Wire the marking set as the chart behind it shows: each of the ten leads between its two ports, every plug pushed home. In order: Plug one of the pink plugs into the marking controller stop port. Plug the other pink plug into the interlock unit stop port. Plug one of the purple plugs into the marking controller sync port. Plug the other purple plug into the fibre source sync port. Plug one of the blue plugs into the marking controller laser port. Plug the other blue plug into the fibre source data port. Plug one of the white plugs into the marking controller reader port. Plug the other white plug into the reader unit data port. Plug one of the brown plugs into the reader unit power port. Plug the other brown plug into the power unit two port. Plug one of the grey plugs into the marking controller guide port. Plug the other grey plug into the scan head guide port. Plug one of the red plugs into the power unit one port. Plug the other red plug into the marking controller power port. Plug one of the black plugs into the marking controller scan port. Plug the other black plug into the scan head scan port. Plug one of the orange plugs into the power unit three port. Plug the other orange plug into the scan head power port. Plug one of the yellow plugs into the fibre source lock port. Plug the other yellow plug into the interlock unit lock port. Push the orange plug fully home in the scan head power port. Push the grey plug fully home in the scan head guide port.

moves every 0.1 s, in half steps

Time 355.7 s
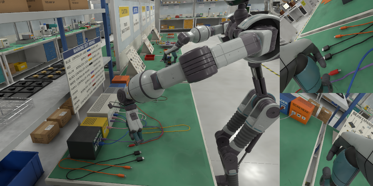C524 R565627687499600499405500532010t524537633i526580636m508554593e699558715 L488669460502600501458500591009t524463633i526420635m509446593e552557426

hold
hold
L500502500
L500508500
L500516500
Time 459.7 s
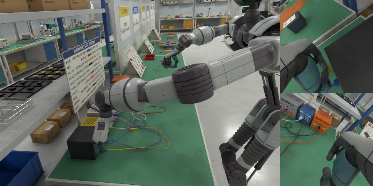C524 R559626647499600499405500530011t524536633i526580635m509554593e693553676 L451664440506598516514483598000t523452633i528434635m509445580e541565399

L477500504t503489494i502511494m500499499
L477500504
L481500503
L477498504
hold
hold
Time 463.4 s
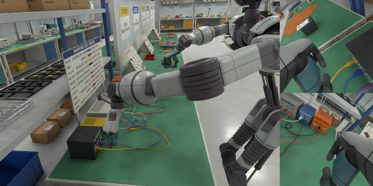C524 R559626647499600499405500530011t524536633i526580635m509554593e693553676 L466653440501600506514494599010t524463633i526420635m509446593e545557390

L567498596488494502500e475506542
L548504623494494500500e460512568
L539508628497494497500e457516580
L536508629499494497500e459518585
L537506627501494498500e462520588
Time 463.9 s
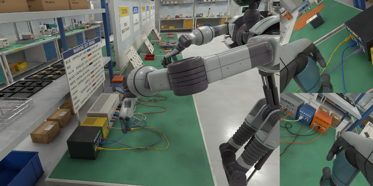C524 R559626647499600499405500530011t524536633i526580635m509554593e693553676 L479653469500600500509500600010t524463633i526420635m509446593e537560405

L540510626501494498500e465524592
L534516619501494498500e472528592
L527546599e480538582
L519572570501498498500e488548566
L510572534e497544540
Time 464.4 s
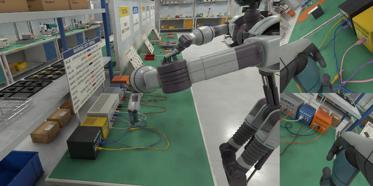C524 R559627647500600499405500530011t524536633i526580635m509554593e693553676 L487663496501600500505500600010t524463633i526420635m509446593e530569427

L501544509e500526515
L501520498e502510501
hold
L497498501501500503500
hold
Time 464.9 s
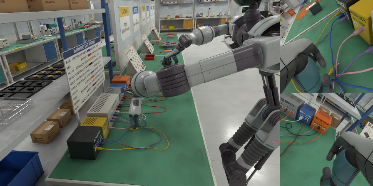C524 R559626647499600499405500530011t524536633i526580635m509554593e693553676 L487669497501600500505500600010t524463633i526420635m509446593e530573429

L500502500
hold
Lt500499500
L501506498500498500500
L499516497t500496499i500503499m500500499
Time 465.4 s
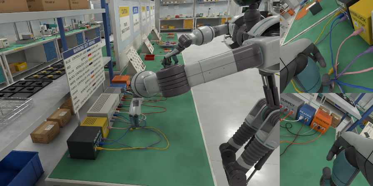C524 R559626647499600499405500530011t524536633i526580635m509554593e693553676 L487669497500600501504499600009t524463633i526420635m509446593e530573429

L499526497499498497500t500499500i500501500m499500500
L499528497t500499500i500501500
L501526498t501496499i501504499m500500497
L499518497t501491497i502508497m500501496
L500510500t500501500i500500501m500500501
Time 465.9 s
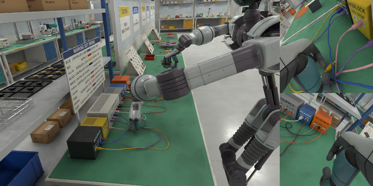C524 R559626647499600499405500530011t524536633i526580635m509554593e693553676 L487675497501600500503500600004t525459632i527423634m508446591e531577431

Lt500498500i500502500m500500501
Lt499505503i499496502m500499503
Lt498505503
hold
L500502500t498505502
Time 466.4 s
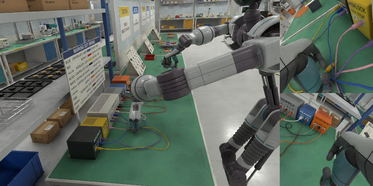C524 R559626647499600499405500530011t524536633i526580635m509554593e693553676 L487675496501600500503500600004t525459633i527423635m508445593e531577430

hold
Lt500497501i500503500
Lt500495500i500504500
Lt500495500i500505500
Lt500496500i501505500
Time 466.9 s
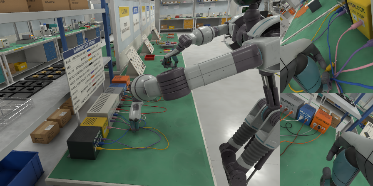C524 R559626647499600499405500530011t524536633i526580635m509554593e693553676 L487675497501600500503499600000t525457633i527427635m508445593e531577431

Li501505500
Lt499497500i500505500
Lt500500499i500501499
Lt500497498i501503498m500500498
Lt500496498i501503498m500501496
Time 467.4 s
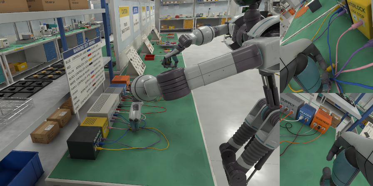C524 R559626647499600499405500530011t524536633i526580635m509554593e693553676 L487675497501600500503500600000t525456633i527430635m508445592e531577431

hold
L503502499m500500496
L506502496m500500496
L512500492
L519500486499500502500e502492484
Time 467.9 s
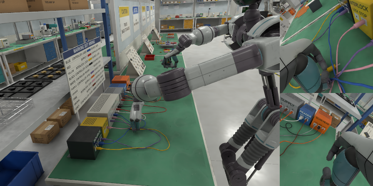C524 R559626647499600499405500530011t524536633i526580635m509554593e693553676 L489675496501600500503500600000t525454632i528432634m508446586e531577430

L525498480i500502500m500500499
L533496472
L531490465t500498500
L517476457500498500500t500497499i500502499m500499498
L501462455t500498500m500499497
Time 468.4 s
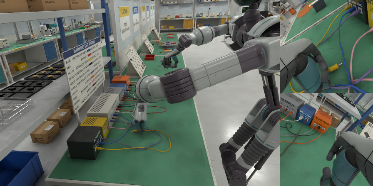C524 R559626647499600499405500530011t524536633i526580635m509554593e693553676 L495673488500600500503500600000t525453632i528433634m508446585e533575420

L486452460501496498500i500502500e507466462
L476452464503496499500i500501500e505466467
L461458467507496499500e506470468
L453472466510496496500t500498499i500502499
L446482468514496497500
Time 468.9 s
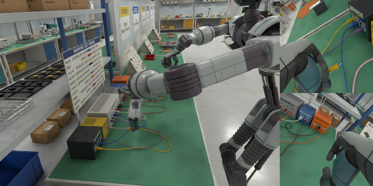C524 R559626647499600499405500530011t524536633i526580635m509554593e693553676 L486661478501600506499494600000t524453633i528434635m508445582e535567411

L448492473516496498500t500497499
L459500479516498498500
L467502487513498499500t500496498i500503498m500500498
L480504492i501504498
L489502496504500500500t500497499i500502499m500500498
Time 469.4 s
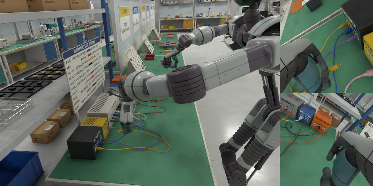C524 R559626647499600499405500530011t524536633i526580635m509554593e693553676 L477662474503599516497484599000t524452633i528434635m508445581e537567406

L496500499502500501500t500498499
Lm500500501
Lm500500502
hold
hold
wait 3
